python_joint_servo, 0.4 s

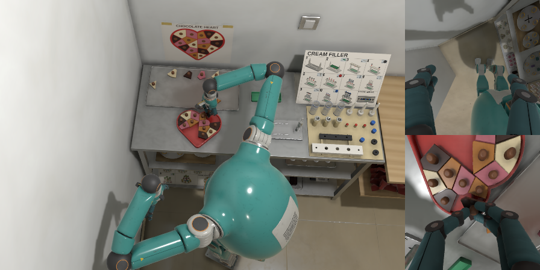R joints 59 106 -33 128 100 -80 69, 379 -359 870, 0 -1 -100, 92 -39 0, 6, tips 0 -13 145, 12 12 146, -12 9 146. L joints 108 84 -39 137 -55 105 -3, 309 208 1023, 0 0 -100, 0 -100 0, 126, tips 0 75 145, 12 -74 147, -12 -74 147. Torso joints 388. Base. Camera -99 534 2661, 22 -38 -90, -86 -51 0
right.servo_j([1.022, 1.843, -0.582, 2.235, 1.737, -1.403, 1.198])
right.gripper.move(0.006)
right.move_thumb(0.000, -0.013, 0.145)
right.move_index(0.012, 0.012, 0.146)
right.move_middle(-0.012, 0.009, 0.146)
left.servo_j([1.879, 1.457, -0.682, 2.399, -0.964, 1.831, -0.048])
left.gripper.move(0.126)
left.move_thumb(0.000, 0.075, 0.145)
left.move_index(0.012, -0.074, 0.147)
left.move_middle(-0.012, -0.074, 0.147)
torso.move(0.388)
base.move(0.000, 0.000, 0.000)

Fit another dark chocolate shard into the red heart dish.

right.servo_j([0.989, 1.826, -0.604, 2.225, 1.701, -1.365, 1.216])
right.gripper.move(0.000)
right.move_thumb(0.000, -0.004, 0.142)
right.move_index(0.012, 0.005, 0.143)
right.move_middle(-0.012, 0.003, 0.144)
